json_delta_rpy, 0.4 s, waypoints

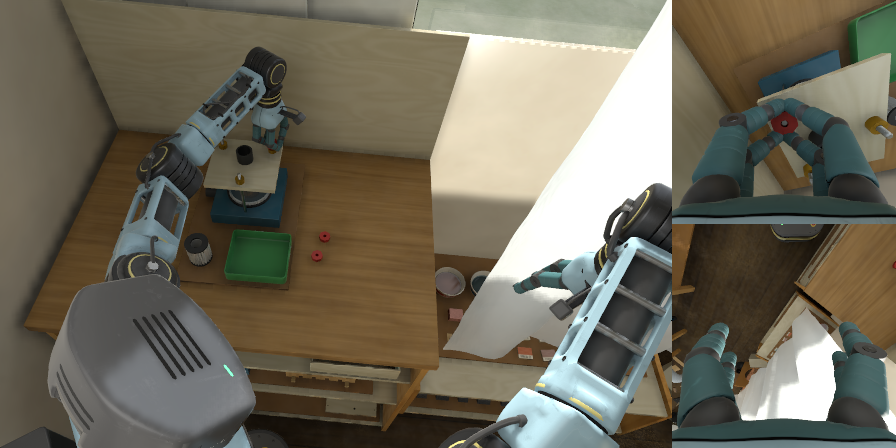R 560 -108 475, 0 0 -100, 0 100 0, 112, tips 19 -66 131, 19 66 131, -19 66 131, -19 -66 131. L 460 615 203, 0 0 -100, -83 -56 0, 0, tips 20 6 130, 19 -5 130, -19 -5 130, -19 3 130. Base. Camera 137 -150 1052, 33 46 -82, 86 -51 5

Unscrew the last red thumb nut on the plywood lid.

{"right": {"position": {"x": -0.1, "y": -0.2, "z": 0.0}, "rotation": {"roll": 0.1, "pitch": -0.1, "yaw": 0.0}}, "left": {"position": {"x": -0.4, "y": -0.1, "z": 1.0}, "rotation": {"roll": 0.3, "pitch": 0.0, "yaw": 62.6}, "thumb": {"thumb_x": -0.7, "thumb_y": -12.6, "thumb_z": -6.7}, "index": {"index_x": 0.0, "index_y": 20.9, "index_z": -12.0}, "middle": {"middle_x": 0.0, "middle_y": 18.1, "middle_z": -10.4}, "ring": {"ring_x": 0.0, "ring_y": -17.4, "ring_z": -9.9}}}
